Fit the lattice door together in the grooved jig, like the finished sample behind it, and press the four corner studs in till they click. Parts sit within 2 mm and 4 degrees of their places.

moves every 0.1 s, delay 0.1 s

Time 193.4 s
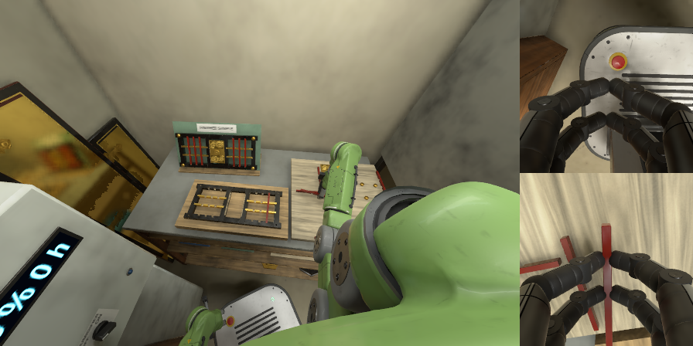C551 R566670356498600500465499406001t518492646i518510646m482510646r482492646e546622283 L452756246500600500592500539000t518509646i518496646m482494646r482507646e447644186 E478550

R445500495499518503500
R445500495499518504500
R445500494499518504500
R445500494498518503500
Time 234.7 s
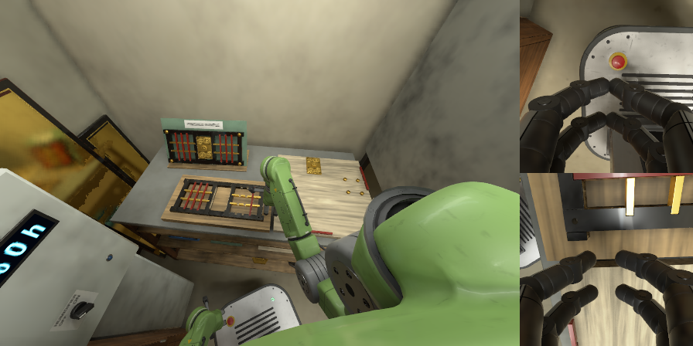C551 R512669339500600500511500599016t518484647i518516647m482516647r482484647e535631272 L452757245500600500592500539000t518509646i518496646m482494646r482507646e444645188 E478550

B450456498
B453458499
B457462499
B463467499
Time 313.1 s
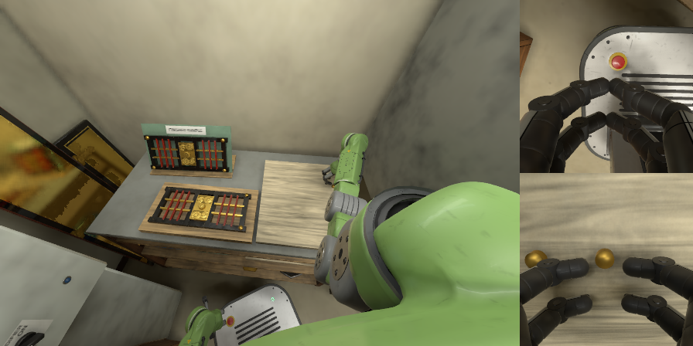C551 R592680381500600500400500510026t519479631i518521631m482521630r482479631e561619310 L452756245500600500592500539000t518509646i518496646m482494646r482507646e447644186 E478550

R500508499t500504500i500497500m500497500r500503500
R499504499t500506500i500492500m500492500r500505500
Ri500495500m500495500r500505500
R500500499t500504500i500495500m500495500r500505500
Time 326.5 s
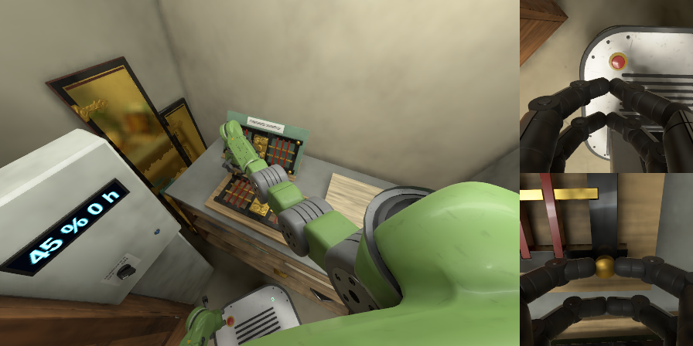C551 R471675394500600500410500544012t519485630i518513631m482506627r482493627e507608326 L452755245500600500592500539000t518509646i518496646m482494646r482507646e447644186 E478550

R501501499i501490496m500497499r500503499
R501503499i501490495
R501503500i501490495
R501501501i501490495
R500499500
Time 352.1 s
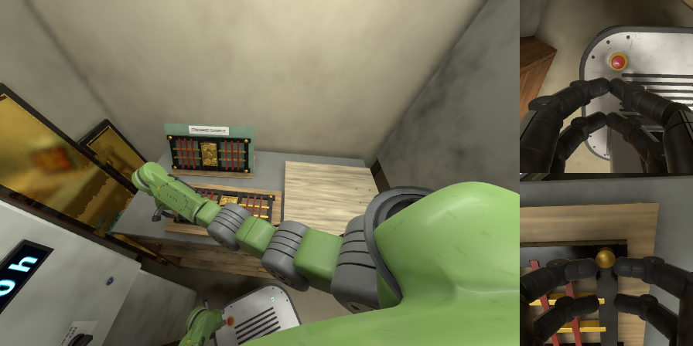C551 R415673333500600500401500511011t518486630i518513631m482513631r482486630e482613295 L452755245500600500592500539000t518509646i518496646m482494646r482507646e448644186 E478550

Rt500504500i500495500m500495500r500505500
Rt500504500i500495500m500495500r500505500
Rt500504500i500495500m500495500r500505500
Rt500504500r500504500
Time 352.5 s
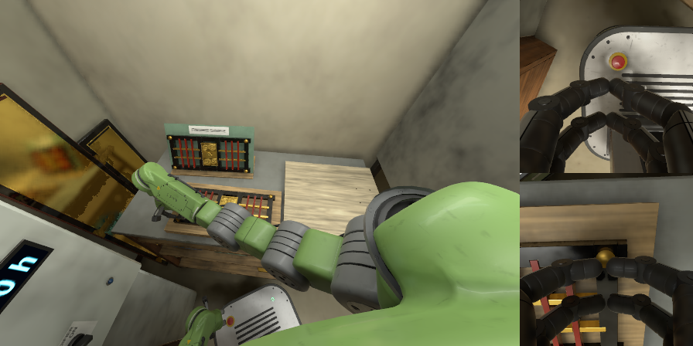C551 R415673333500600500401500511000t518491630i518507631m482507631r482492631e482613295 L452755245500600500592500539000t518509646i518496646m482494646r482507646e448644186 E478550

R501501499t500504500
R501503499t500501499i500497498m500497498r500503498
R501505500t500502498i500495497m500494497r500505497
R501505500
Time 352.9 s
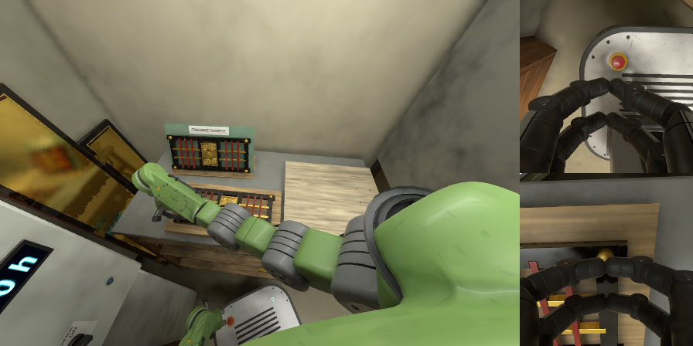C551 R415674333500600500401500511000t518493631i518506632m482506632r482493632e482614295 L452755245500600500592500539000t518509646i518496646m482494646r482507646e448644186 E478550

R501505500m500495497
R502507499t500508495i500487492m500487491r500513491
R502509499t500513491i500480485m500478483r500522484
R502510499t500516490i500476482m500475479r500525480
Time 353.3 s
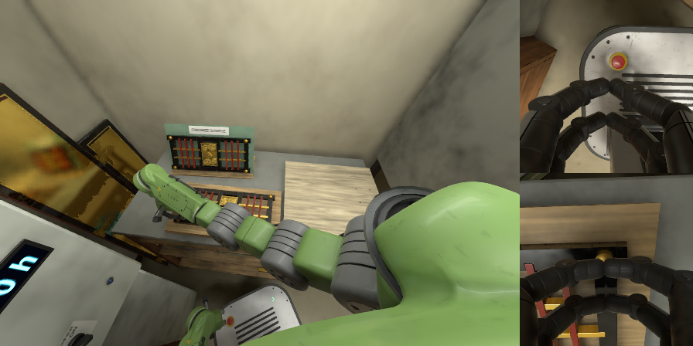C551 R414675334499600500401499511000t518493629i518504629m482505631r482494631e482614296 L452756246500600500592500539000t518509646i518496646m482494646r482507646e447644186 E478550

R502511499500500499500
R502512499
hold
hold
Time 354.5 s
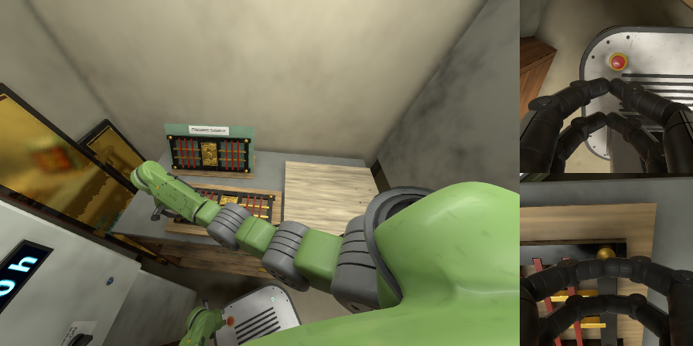C551 R415670333500600500401500511000t518493630i518505630m482505630r482494630e482612296 L452755246500600500592500539000t518509646i518496646m482494646r482507646e448644186 E478550

R504475500500505500500t500493501i500509501m500508501r500492501
R508476500500509500500t501498500i500504501m500503501r500497501
R511479500500513500500t501493500i500508500m500508500r500492500
R514481500500516499500t500499500i500502500m500502500r500498500
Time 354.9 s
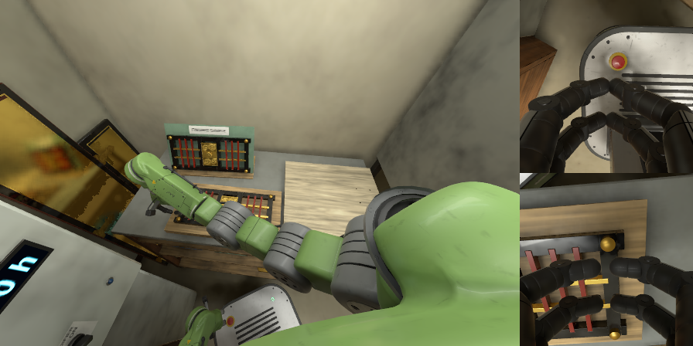C551 R417661333500600500402499520009t518487631i518512631m482512631r482488630e484611295 L452755245500600500592500539000t518509646i518496646m482494646r482507646e448644186 E478550

R515482500500518499500t500494500i500506500m500507500r500493500
R514483500500519500500t500499500i500502500m500502500r500498500
R514484500500518500500t500493500i500507500m500507500r500493500
R515484500499518499500t500499500i500502500m500501500r500499500
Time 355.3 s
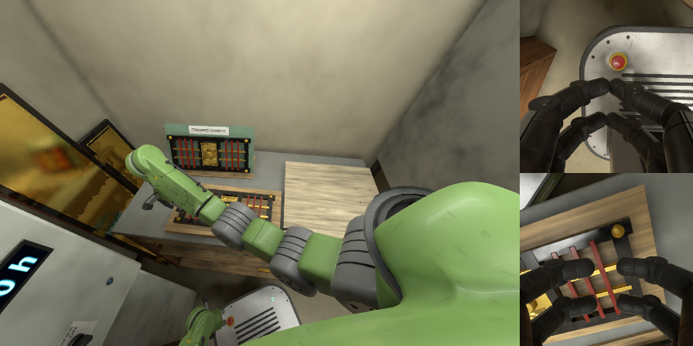C551 R422654334499600501410499545018t519483631i518517631m482517631r482483630e487612295 L452755245500600500592500539000t518509646i518496646m482494646r482507646e448644186 E478550

R515484500499518499500t500494500i500506500m500506500r500494500e508491500 Le501500500
R515485500500518499500t500499500i500501500m500501500r500499500e509489499 Le501500500
R515485500500518500500t500493501i500507500m500507500r500493501e509489498 Le501500500
R515486500500518500500t500499500i500501500m500501500r500499500e509489499 Le501500500
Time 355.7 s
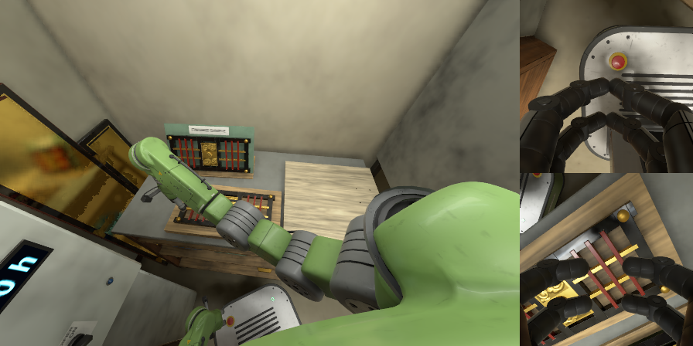C551 R427648334500600500423500564027t519478631i518522631m482521631r482479630e489609295 L452755245500600500592500539000t518509646i518496646m482494646r482507646e448644186 E478550

R514486500500518500500t500494500i500506500m500507500r500494500e509488499 Le501500500
R512487500500516499500t500499500i500501500m500501500r500499500e506490499
R510490500500512499500t500494500i500506500m500506500r500494500e505491499 Le499500501
R507494500500508500500t500491504i500510505m500510505r500490505e503494499
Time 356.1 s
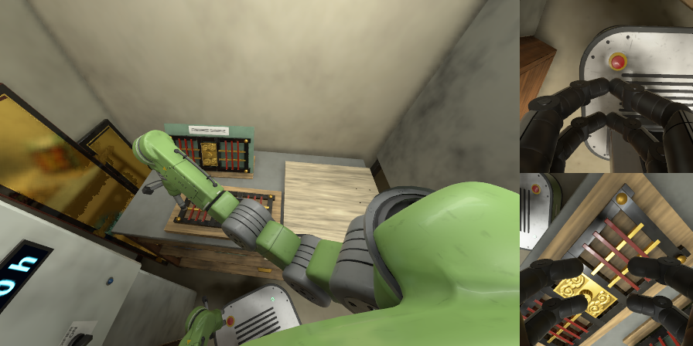C551 R432642334500600500441499581036t519474631i518526631m482526631r482474631e493606294 L452756246500600500592500539000t518509646i518496646m482494646r482507646e448644186 E478550

Rt500488510i500514512m500514512r500486512e502496500
Rt500483515i500517515m500516515r500483515
Rt500483511i500518510m500518510r500482510
Rt500483506i500518505m500518505r500482505
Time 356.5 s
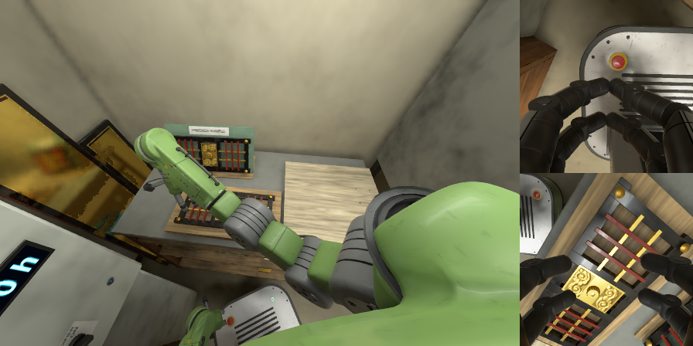C551 R434642334500600500447500585070t519457644i518543644m482543644r482457644e494604294 L452756245500600500592500539000t518509646i518496646m482494646r482507646e448645186 E478550

Rt500488501i500512501m500512501
hold
hold
hold
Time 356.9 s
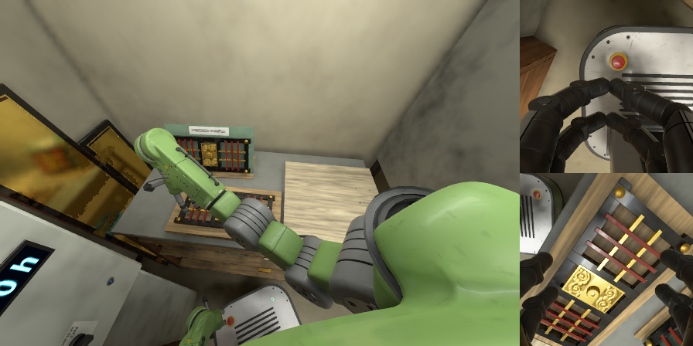C551 R434642334500600500447500585098t519443647i518557647m482557647r482443647e494604293 L452756245500600500592500539000t518509646i518496646m482494646r482507646e448645186 E478550

hold
hold
hold
hold
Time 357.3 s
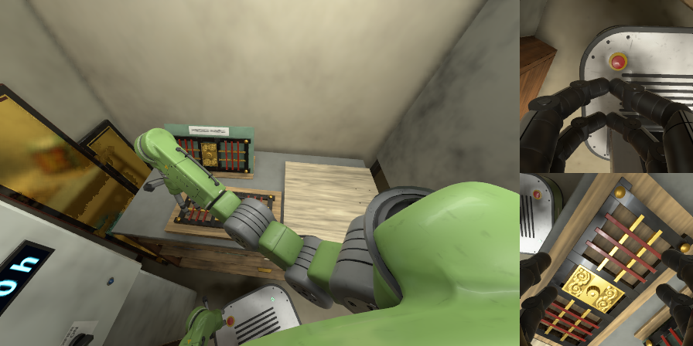C551 R434642334500600500447500585100t519442646i518558647m482557646r482442647e494604293 L452756245500600500592500539000t518509646i518496646m482494646r482507646e448645186 E478550

hold
hold
hold
hold
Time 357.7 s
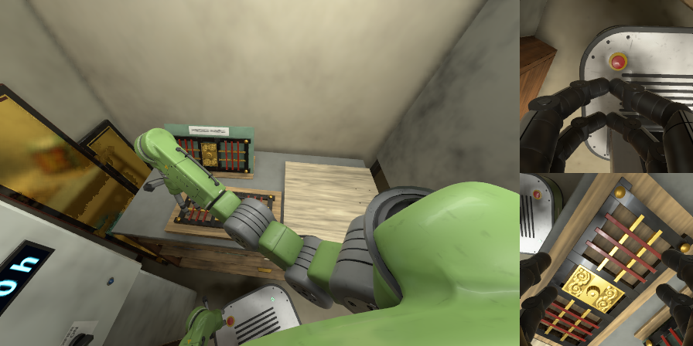C551 R434642334500600500447500585100t519442646i518558647m482557646r482442647e494604293 L452756245500600500592500539000t518509646i518496646m482494646r482507646e448645186 E478550

done
